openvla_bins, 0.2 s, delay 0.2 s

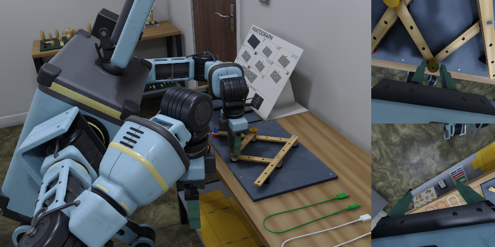R 19 156 783, 8 88 47, 3 -48 88, 110. L 158 79 1267, 8 88 47, 27 44 -86, 35. Base. Camera 744, -8 -87 -48

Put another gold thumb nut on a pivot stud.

128 128 128 128 128 128 255 125 106 150 126 108 117 81 128 128 128
